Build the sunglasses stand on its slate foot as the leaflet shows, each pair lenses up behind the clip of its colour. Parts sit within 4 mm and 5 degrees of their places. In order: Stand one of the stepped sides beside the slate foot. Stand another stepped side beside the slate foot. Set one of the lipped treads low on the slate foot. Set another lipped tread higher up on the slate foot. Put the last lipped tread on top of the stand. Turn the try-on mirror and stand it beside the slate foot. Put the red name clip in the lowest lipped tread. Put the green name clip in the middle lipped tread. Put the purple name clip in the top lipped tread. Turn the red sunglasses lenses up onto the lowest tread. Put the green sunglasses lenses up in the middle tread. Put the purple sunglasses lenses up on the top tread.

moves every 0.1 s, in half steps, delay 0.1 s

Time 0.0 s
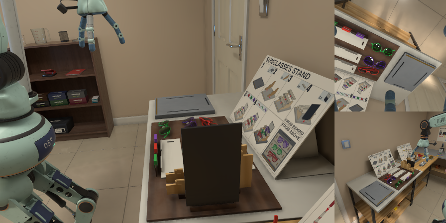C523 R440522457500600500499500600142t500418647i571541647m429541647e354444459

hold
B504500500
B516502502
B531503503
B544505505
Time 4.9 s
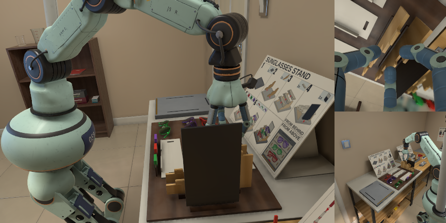C523 R531577386500600501505501400030t500477646i520512646m480512646e459488427

hold
R500500500
R500504500
R502516502
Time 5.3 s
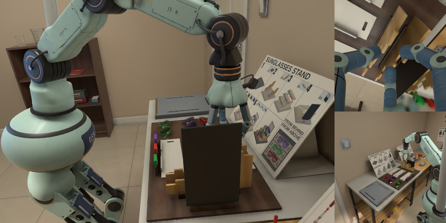C523 R531577385500600500504500400030t500477646i520512646m480512646e460488427

R502528504
R502538504
R500540502
R500536500
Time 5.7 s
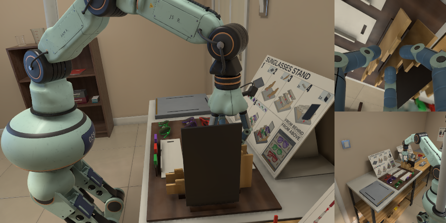C523 R532584386500600500504500400030t500477646i520512646m480512646e461491427

R500530500
R500518500
hold
hold
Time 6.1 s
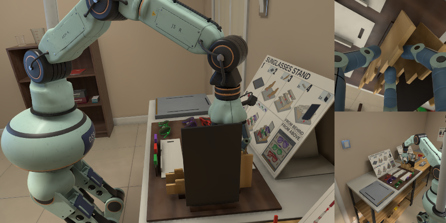C523 R532588386500600500504500400030t500477646i520512646m480512646e462492427

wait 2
Rt500504500i497498500m504498500
hold
Rt500504500i496498500m504498500
Rt500504500i496498500m504498500
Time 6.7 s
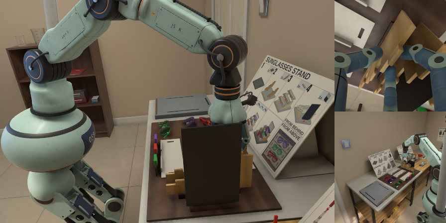C523 R532588386500600500504500400023t500481646i517510646m484510646e462492427

Rt500504500i496498500m504498500
Rt500504500i496498500m504497500
Rt500504500i496497500m504497500
Rt500504500i496497500m504497500
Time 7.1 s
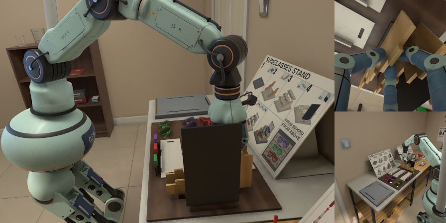C523 R532588386500600500504500400013t500486646i513508646m488507647e462492427

Rt500504500i496497500m504497500
Rt500499500i496497500m505497500
Ri500500499m505497500
Ri501500499m506496499
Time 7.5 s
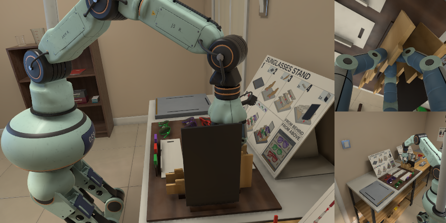C523 R532588386500600500504500400008t500485647i509506647m492505647e462492427

Rt500507497i493495496m508495495
Rt500519490i478487485m521487483
Rt500529481i467481471m531481469
Rt500531479i466480467m533480465
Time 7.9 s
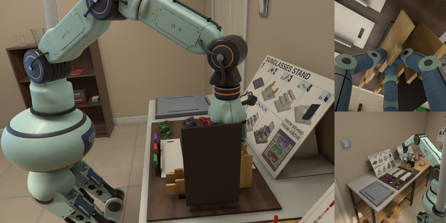C523 R532588386500600500504500400001t500487646i506504645m496504645e462492427

R500492500
R500480500m532480466
R500462500
R500444502
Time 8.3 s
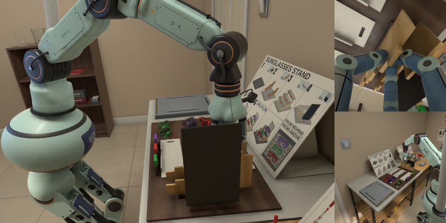C523 R532584386500600500504500400000t500488646i506504644m496504645e461490427

R499442514
R498458534
R495476564
R494486594
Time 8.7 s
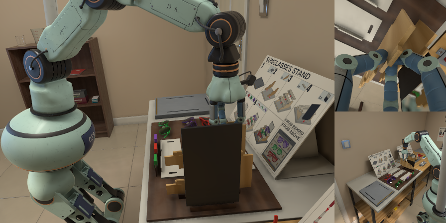C523 R531575394500600500504500400000t500488646i506504644m496504645e458483432

R492488612
R491490622
R491490624
R491490626
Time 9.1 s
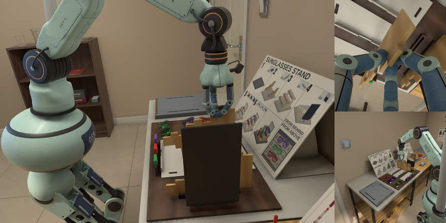C523 R529573419500600499504499400000t500488646i506504644m496504645e454473445

R491490622
R491490624
R491490622
R491494622
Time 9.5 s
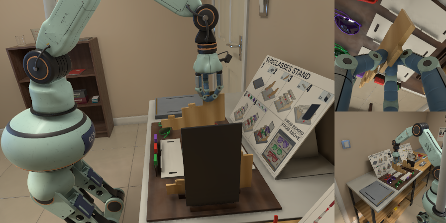C523 R528571443500600499504499400000t500488646i506504644m496504645e452468454

R491496622
R492500620
R491504622502498500500
R491508624
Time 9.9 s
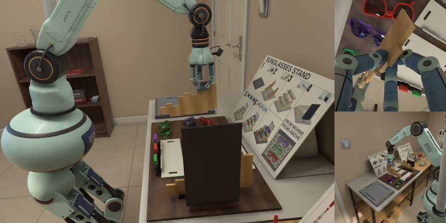C523 R525571473500600499504499400000t500488645i506504644m496504645e449466467

R491510624
R493512624
R493516620
R492520620
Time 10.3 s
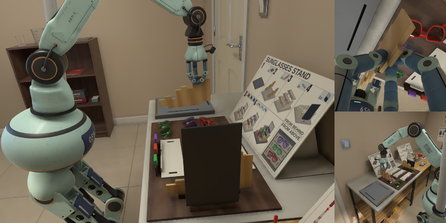C523 R524573499500600499505499400000t500488645i506504644m496504645e450468478

R491520622
R491520622
R492518620
R493518624
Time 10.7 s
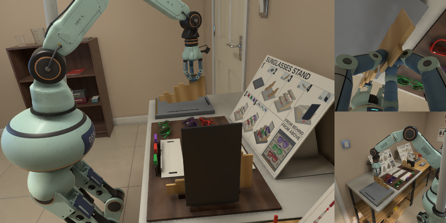C523 R522577526500600499505499400000t500488645i506504644m496504645e453474490

R492518618
R493518606
R495514586
R498510558
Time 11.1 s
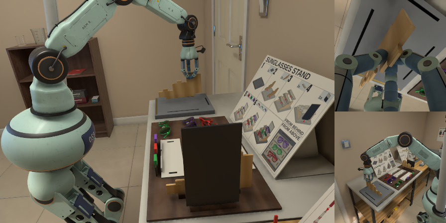C523 R520581549500600499505499400000t500488645i506504644m496504645e455484503

R499504530
hold
hold
hold
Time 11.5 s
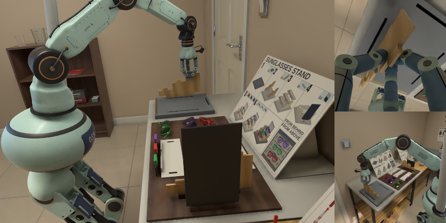C523 R520582553501600500505500400000t500488645i506504644m496504645e455485505

R500500500
R500500502
R501502508
R502504516500502502500
R502506520
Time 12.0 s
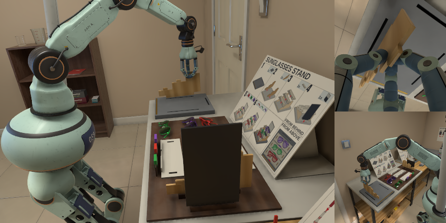C523 R520582554501600500505500400000t500488645i506504644m496504645e455486505

R502506518500502500500
R499506510
R498508504
R498512500
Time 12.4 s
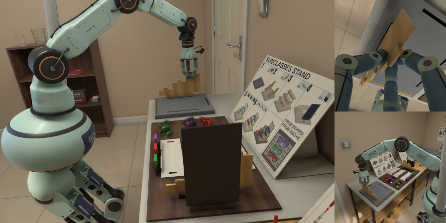C523 R520584557500600500503500400000t500488645i506504644m496504645e456489508

R500514500
R502516500500500502500
R502516500500500504500
R502518500500500504500
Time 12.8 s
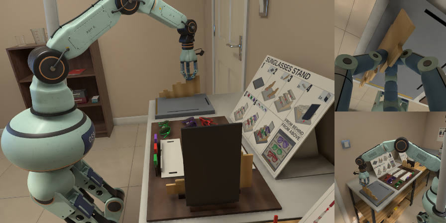C523 R520586557499600500503500400000t500488645i506504644m496504645e457490508

R502516500
R500510500
hold
R500504500
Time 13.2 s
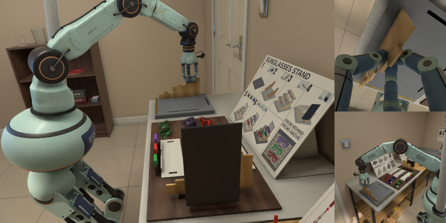C523 R520589557498600500503500400000t500488645i506504644m496504645e458493509

hold
Rt500523486i474484478m526484476
Rt500508496i490494494m510494493
Rt500499500i501500500m499500500
Rt500497500i503501500m498501500
Rt500495500i504502500m496502500
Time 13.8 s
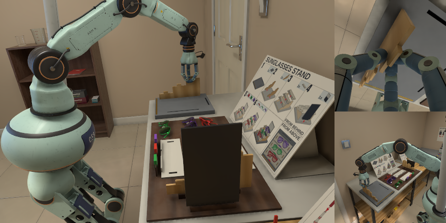C523 R520589557498600500503500400004t500486646i507505645m494505646e458493508

Rt500488500i510505501m488506500
Rt500488500i510506501m487506500
Rt500495501i509505502m489505501
hold
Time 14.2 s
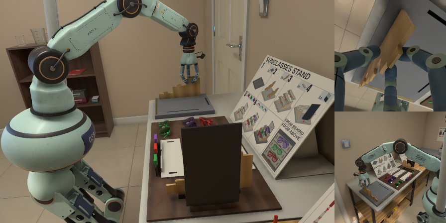C523 R520590557498600500503500400028t500474646i517510646m482511646e458493509

hold
R500498500
R500486500t500501500i501500500
R500468500
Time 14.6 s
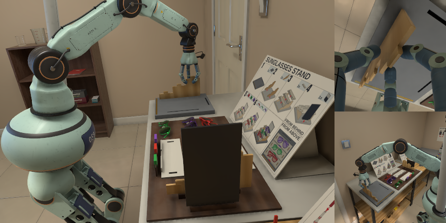C523 R520589557498600500503500400030t500476647i519511647m480512647e458493509

R500440498
R501420492
R501424470
R504438444498500502500
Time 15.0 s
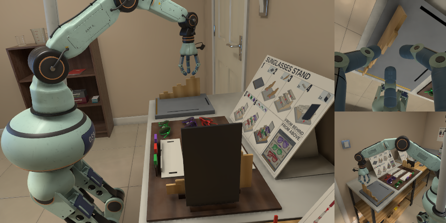C523 R520574555498600500503500400030t500477647i520511647m480512647e455485505

R505450416
R507460394498500500500
R506470382496500500500
R507480380
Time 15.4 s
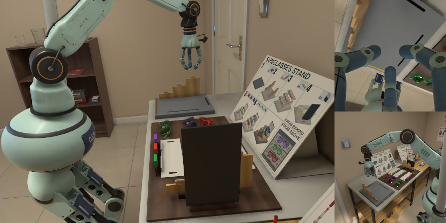C523 R522565533498600498503498400030t500477647i520511647m480512647e452474493

R507492376496500500500
R507504378496500500500
R509508376496500500500
R509510376496500500500
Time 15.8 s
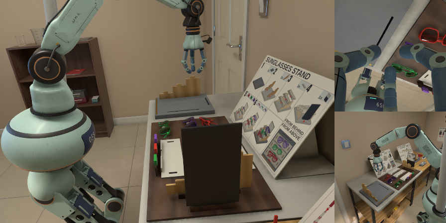C523 R523565510498600497503497400030t500477647i520511647m480512647e450469484

R507510378496500500500
R507510380496498500500
R507510378496498500500
R507510376496500500500
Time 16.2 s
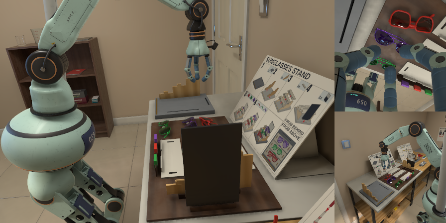C523 R525567479499600495504495400030t500477647i520511647m480512647e449466471

R509510378496500500500
R508510380496500500500
R509512376496500500500
R507512376496500498500
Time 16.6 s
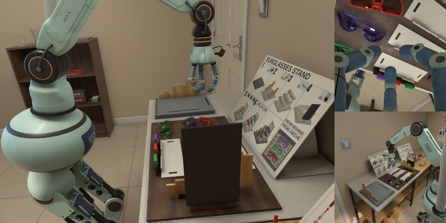C523 R527569456499600493504493400030t500477647i520511647m480512647e450466464

R507512376494500497500
R507510378
R509510378496500500500
R509512378496500500500
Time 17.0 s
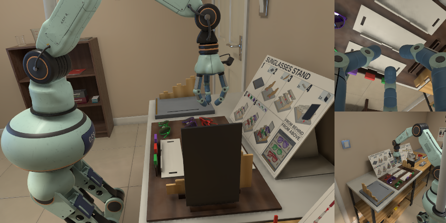C523 R529571429500600491504491400030t500477647i520511647m480512647e452469453

R509510378496500500500
R507510376496498500500
R507512376496498500500
R508512380496500498500
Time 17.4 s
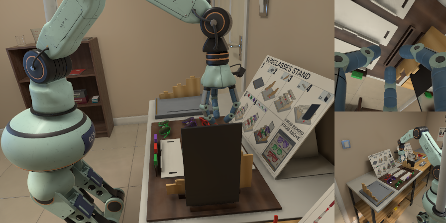C523 R530574402500599489505489401030t500477647i520511647m480512647e456476442

R508510386494500497500
R506508400
R506506426
R505504456
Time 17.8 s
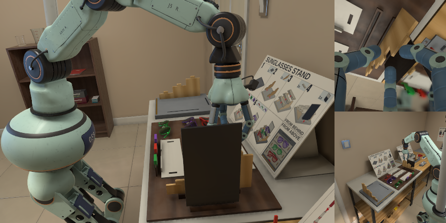C523 R532576379500599487505487401030t500477647i520511647m480512647e459486429

R502502480
hold
hold
hold
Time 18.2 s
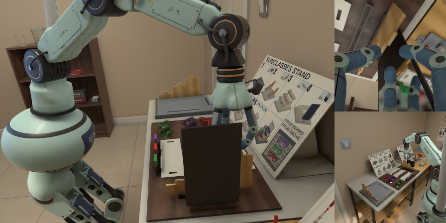C523 R532576375501599487505487401030t500477647i520511647m480512647e460489426

R500514500498500500500
R500530500496500500500
R502540500
R502542502
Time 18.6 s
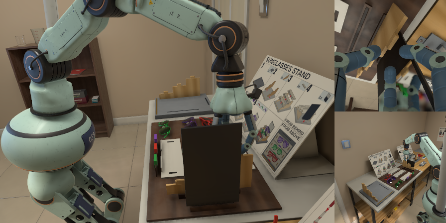C523 R532582375501599485505485401030t500477647i520511647m480512647e461491426

R500538500
R498530500
R500518500
hold
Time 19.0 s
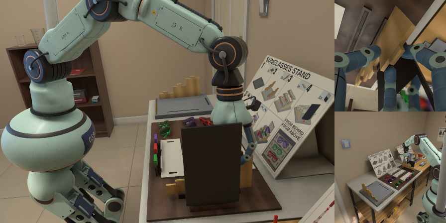C523 R532588375501599485505485401030t500477647i520511647m480512647e462493426

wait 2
Rt500506500i495497500m504497500
hold
Rt500506500i495497500m504497500
Rt500506500i495497500m505497500
